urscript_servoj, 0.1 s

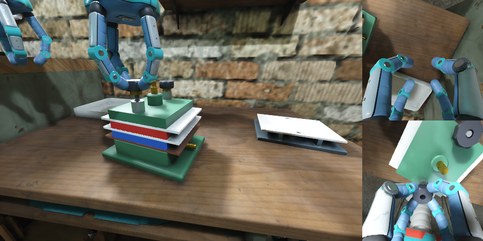R joints 109 8 -66 80 97 -96 -150, 365 120 150, 0 0 -100, -42 -91 -1, 23, tips 0 -17 122, 18 0 122, 0 18 122, -18 0 122. L joints 84 92 -57 119 -71 97 -156, 391 360 181, -1 0 -100, -91 42 1, 41, tips 0 27 123, 27 0 123, 0 -27 123, -27 0 123. Torso joints 266. Base. Head 10 22. Camera 171 16 170, 91 16 -38, 18 -98 0
servoj([1.9004, 0.1348, -1.1558, 1.3902, 1.6860, -1.6752, -2.6174]) # right
rq_move(209) # right
set_thumb([0.000, -0.017, 0.122]) # right
set_index([0.018, 0.000, 0.122]) # right
set_middle([0.000, 0.018, 0.122]) # right
set_ring([-0.018, 0.000, 0.122]) # right
servoj([1.4579, 1.6084, -0.9914, 2.0799, -1.2373, 1.6904, -2.7206]) # left
rq_move(172) # left
set_thumb([0.000, 0.027, 0.123]) # left
set_index([0.027, 0.000, 0.123]) # left
set_middle([0.000, -0.027, 0.123]) # left
set_ring([-0.027, 0.000, 0.123]) # left
set_torso([0.266])
set_base([0.000, 0.000, 0.0000])
set_head([0.1762, 0.3835])

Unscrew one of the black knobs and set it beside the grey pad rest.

servoj([1.9151, 0.1454, -1.1389, 1.3883, 1.7013, -1.6929, -2.6032]) # right
rq_move(239) # right
set_thumb([0.000, 0.002, 0.110]) # right
set_index([-0.008, 0.000, 0.105]) # right
set_middle([0.000, -0.009, 0.104]) # right
set_ring([0.008, 0.000, 0.105]) # right
servoj([1.4658, 1.5798, -0.9909, 2.0780, -1.2415, 1.6969, -2.7027]) # left
rq_move(171) # left
set_thumb([0.000, 0.028, 0.123]) # left
set_middle([0.000, -0.028, 0.123]) # left
